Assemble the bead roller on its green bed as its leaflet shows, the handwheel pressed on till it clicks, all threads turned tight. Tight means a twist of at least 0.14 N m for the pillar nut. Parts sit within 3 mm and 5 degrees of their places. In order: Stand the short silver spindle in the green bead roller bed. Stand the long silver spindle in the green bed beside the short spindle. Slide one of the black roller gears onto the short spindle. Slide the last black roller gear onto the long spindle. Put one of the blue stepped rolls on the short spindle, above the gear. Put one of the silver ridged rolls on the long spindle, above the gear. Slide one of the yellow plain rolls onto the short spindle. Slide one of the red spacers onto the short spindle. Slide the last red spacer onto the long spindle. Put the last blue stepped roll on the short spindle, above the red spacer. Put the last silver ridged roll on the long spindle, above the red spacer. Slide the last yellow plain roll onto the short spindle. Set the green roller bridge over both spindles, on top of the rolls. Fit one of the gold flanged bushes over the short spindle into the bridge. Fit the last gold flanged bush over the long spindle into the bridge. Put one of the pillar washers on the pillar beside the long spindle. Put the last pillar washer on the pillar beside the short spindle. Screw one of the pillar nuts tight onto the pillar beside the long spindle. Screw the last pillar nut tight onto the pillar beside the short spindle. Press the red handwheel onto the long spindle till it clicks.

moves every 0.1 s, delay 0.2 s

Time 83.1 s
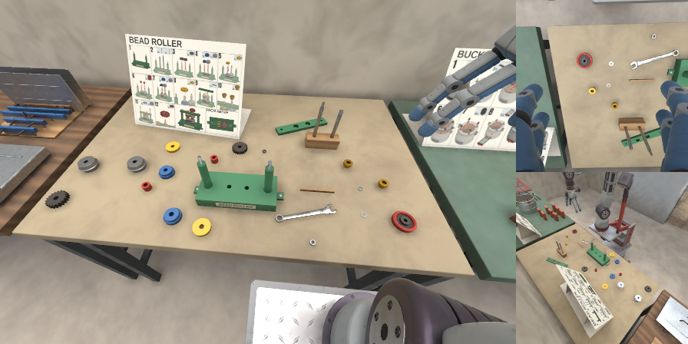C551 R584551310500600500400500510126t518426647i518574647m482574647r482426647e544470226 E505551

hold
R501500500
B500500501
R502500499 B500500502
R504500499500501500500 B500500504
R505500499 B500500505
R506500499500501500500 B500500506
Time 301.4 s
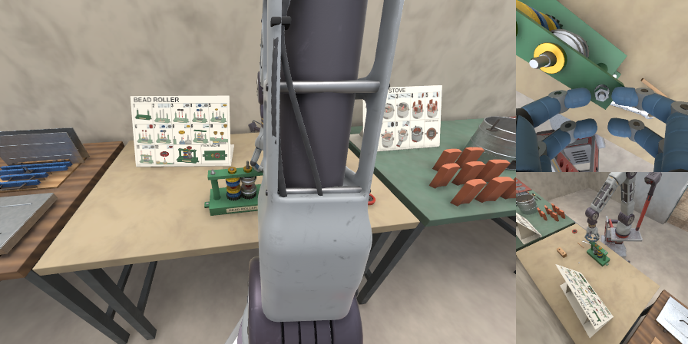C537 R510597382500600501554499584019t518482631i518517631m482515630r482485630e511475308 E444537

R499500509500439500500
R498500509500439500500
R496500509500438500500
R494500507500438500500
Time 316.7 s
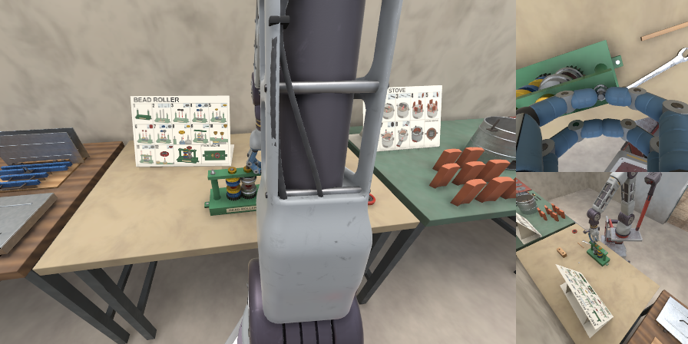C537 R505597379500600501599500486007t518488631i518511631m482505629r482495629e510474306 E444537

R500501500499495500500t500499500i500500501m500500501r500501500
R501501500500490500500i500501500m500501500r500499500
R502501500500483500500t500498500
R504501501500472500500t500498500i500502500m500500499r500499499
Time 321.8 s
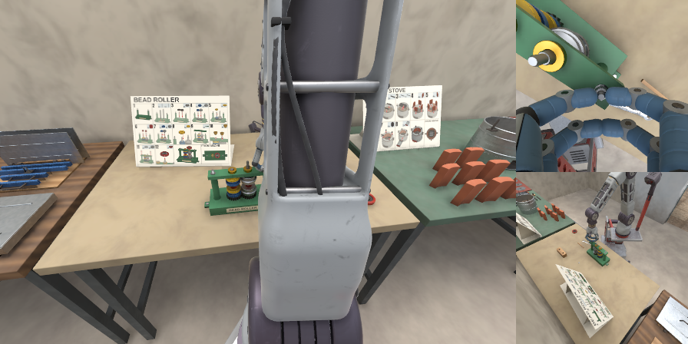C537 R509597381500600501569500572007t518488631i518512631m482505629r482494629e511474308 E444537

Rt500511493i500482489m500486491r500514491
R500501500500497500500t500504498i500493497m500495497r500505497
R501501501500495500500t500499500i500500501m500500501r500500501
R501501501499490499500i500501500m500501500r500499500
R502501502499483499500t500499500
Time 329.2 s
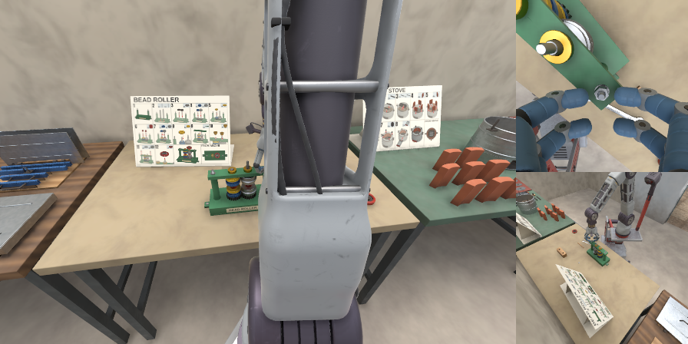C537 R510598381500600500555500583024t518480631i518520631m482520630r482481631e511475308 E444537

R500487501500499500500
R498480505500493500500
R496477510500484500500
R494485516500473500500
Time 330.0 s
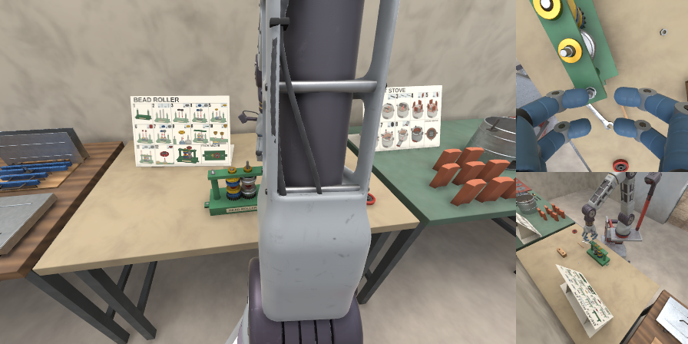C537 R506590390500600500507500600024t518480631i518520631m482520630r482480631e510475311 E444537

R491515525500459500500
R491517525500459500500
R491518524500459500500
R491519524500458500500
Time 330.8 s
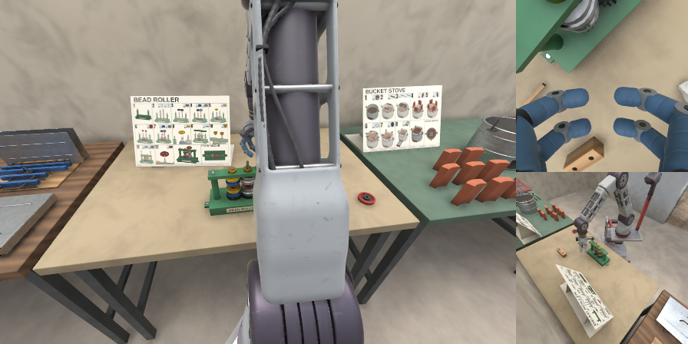C537 R499604411500600500409500542024t518480631i518520631m482520630r482480631e506487335 E444537

R491523525500459500500
R491524524500459500500
R491523523500459500500
R492520521500463500500
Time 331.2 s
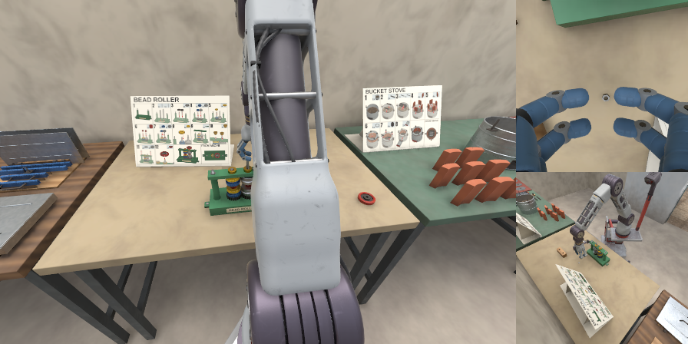C537 R495614422500600500401500484024t518480631i518520631m482520630r482480631e504495346 E444537

R493518519501469500500
R496513513501478500500
R497508508500486500500
R499503504
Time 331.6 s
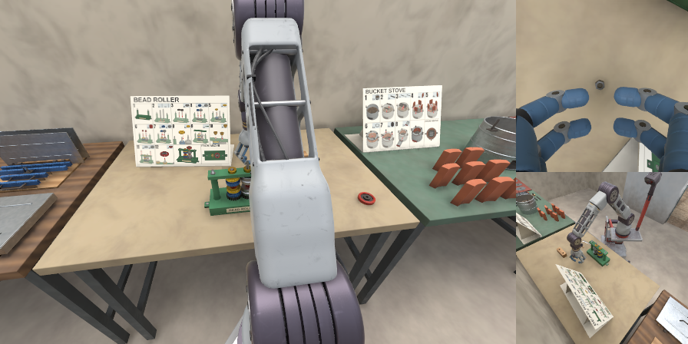C537 R492622430500600500419500442024t518480631i518520631m482520630r482480631e502503354 E444537

R500501501500498500500
hold
R500500500
R500501500
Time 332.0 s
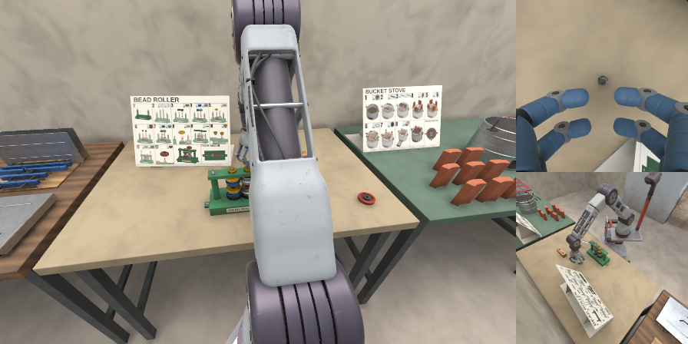C537 R492622431500600500422500437024t518480631i518520631m482520630r482480631e501504355 E444537

R499505500500501500500
R499511500
R499518500
R500523500
R500521500
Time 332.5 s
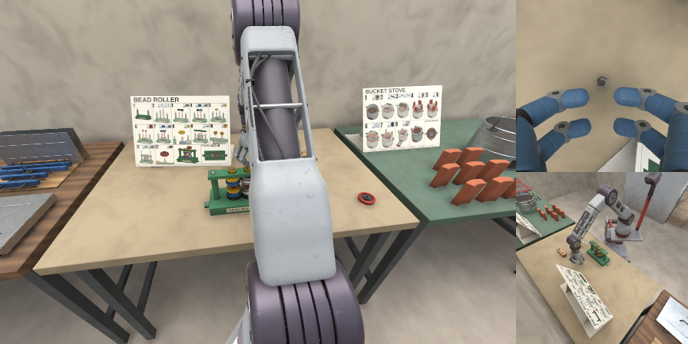C537 R491625431500600500422500438024t518480631i518520631m482520630r482480631e501506356 E444537

R500514501
R500507500
hold
R500500500
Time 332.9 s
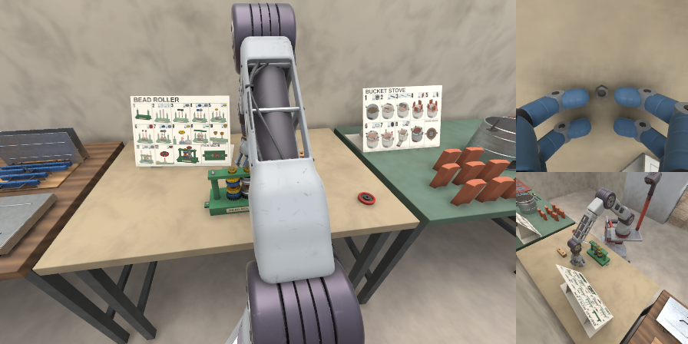C537 R491633431500600500422500438024t518480631i518520631m482520630r482480631e501509359 E444537

hold
Rt500502500i500498500m500499500r500502500
Rt500505500i500495500m500495500r500505500
R500500500500501501500
Rt500504500i500495500r500505500
R500500500500500500500t500503500i500495500m500495500r500505500
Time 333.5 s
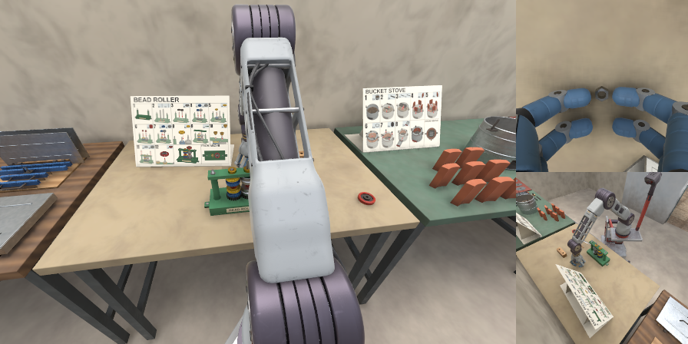C537 R491633431500600500421500438016t518484631i518516631m482516630r482483631e501509359 E444537

Rt500503500i500495500r500505500
Rt500503500i500495500m500495500r500505500
Rt500503500i500495500m500495500r500505500
Rt500498500i500500499m500495500r500505500
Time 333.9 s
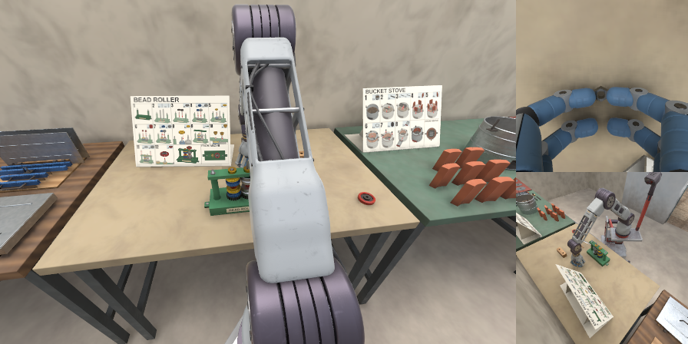C537 R491633431500600500421500438009t518487631i518512631m482512630r482489631e501509359 E444537

Rm500495500r500505500
Ri500501499m500495500r500504500
Rt500504498i500496498m500498498r500502498
Rt500506497i500492497m500495496r500505496
Rt500506498r500506496
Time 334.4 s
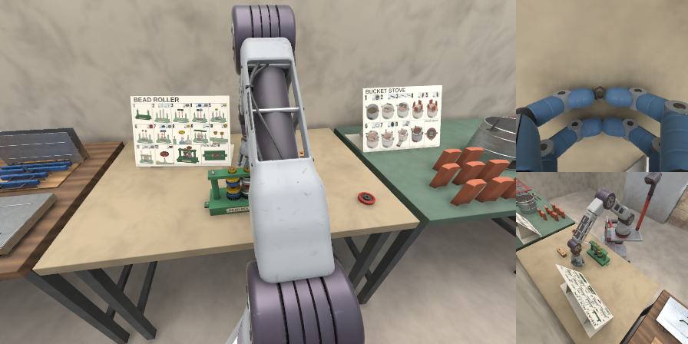C537 R491633431500600500421500438008t518487630i518511630m482507630r482493631e501509359 E444537

R500499500t500504499m500497498r500504498
R500496500t500505498m500496498r500505497
R500492500i500492496m500495497
R498486498500499500500t500507497i500491495m500494497r500507496
R496480493500496500500t500507496i500490494m500493496
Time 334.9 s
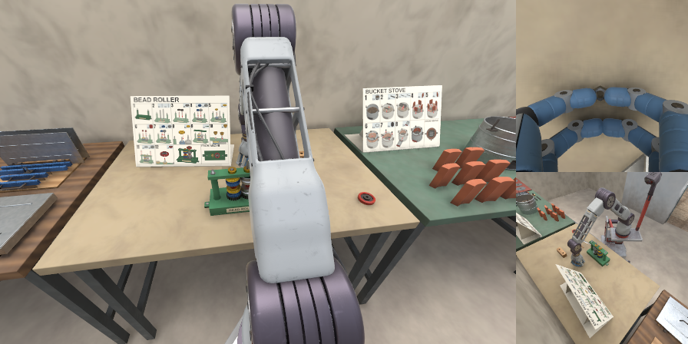C537 R491632431500600500421500438007t518487631i518510631m482506629r482494630e501508358 E444537

R490472483500490500500i500489494m500492496r500508495
R484466473500484500500
R478464465500480500500
R476464460500477500500
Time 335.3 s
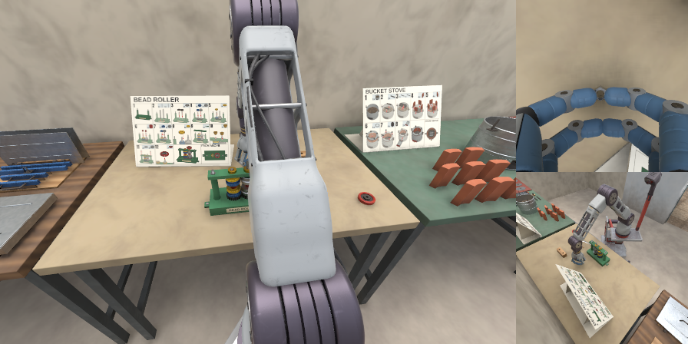C537 R489622426500600500428500431007t518487631i518511631m482506629r482494630e500499350 E444537

R475465458500476500500
R475466457499475500500
R474467457499475500500
R473468456499475500500
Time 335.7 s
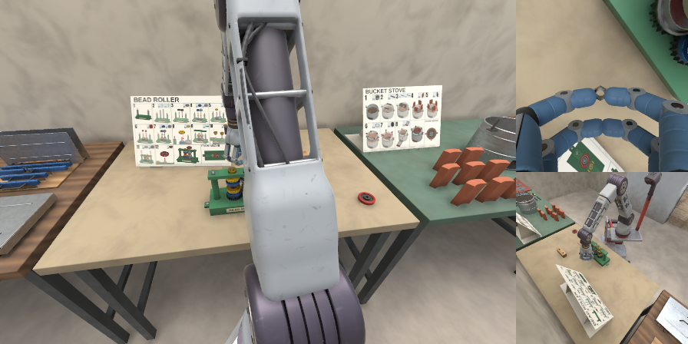C537 R478607409500600501455501411007t518487631i518510631m482506629r482494630e497487333 E444537

R473469456499474500500
R474471456499474500500
R477476460499477500500
R480482467499481500500
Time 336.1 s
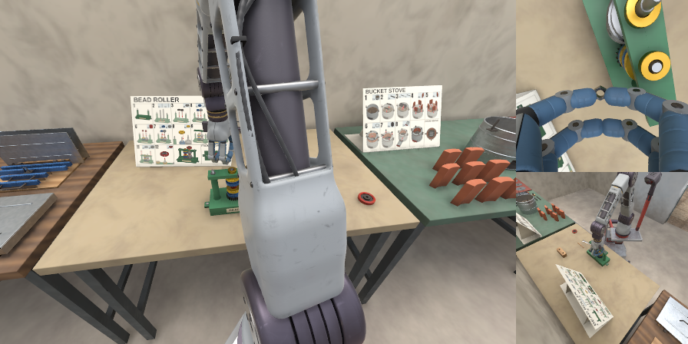C537 R467594391500600501491501400007t518487631i518510631m482506629r482494630e496478315 E444537

R486491477500487500500
R491497486500492500500
R496500494499496500500
hold
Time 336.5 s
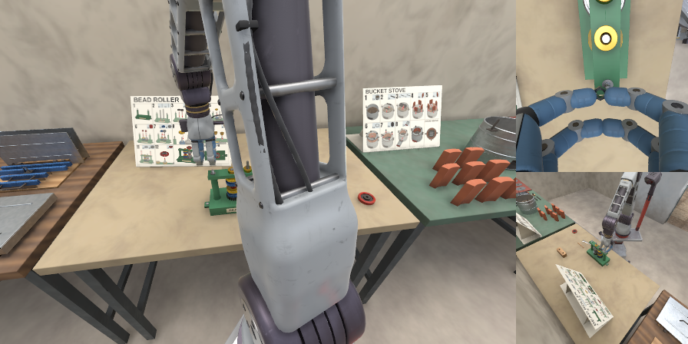C537 R460588378500600501516501401007t518487631i518510631m482506629r482494630e497475306 E444537

hold
hold
R500504500
R500509500
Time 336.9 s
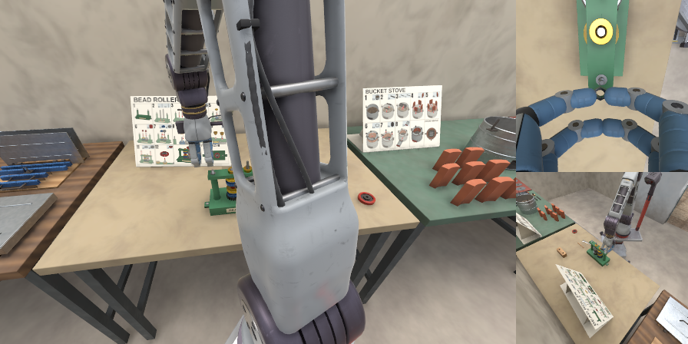C537 R459588377500600500518500402007t518487631i518510631m482506629r482494630e497475306 E444537

R500514500
R500516500
R499514500
R500510499
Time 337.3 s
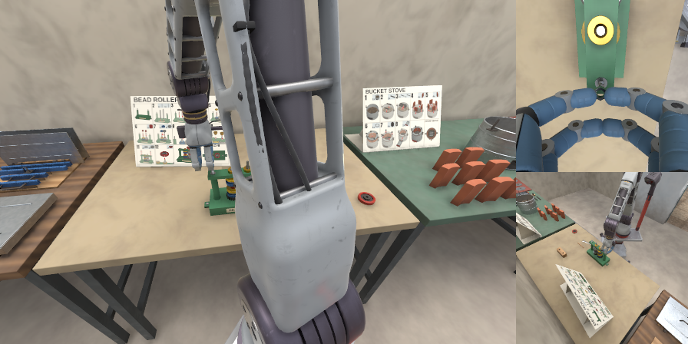C537 R459593377500600500518500402007t518487631i518510631m482506629r482494630e495476308 E444537

R500507500
R500506500
R500504501500503501500
R499502502501507501500
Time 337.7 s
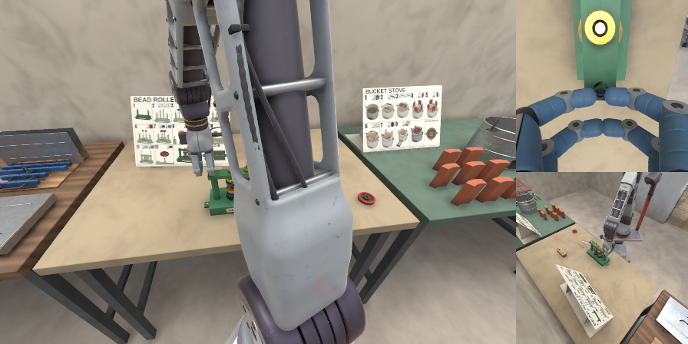C537 R459596377500600500518500402007t518488631i518511631m482506629r482494630e494477310 E444537

R499502503500514500500
R499502504500521500500
R500502506500533500500
R501501507500544501500
